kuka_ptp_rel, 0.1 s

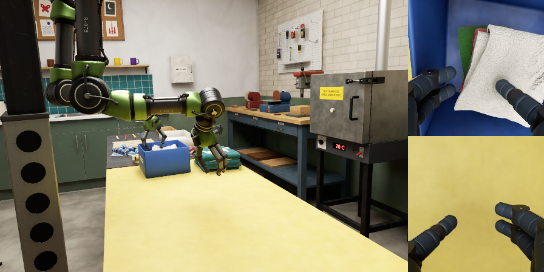R joints 19 -11 101 33 -100 53, 403 -264 942, 24 -5 -97, 28 -95 12, 45, tips 0 -31 146, 12 31 146, -12 30 147. L joints 20 -17 102 24 -50 143, 410 300 929, 3 -1 -100, 99 -14 3, 47, tips 0 32 146, 12 -32 147, -12 -32 146. Torso joints 840. Base. Camera -110 -1109 1227, 49 86 -17, 86 -50 -4

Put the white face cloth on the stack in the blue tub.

R: GRIP(44.8)
L: PTP_REL {A1 -0.57, A2 0.07, A3 1.25, A4 -1.11, A5 -1.58, A6 0.82}
L: GRIP(54.0)
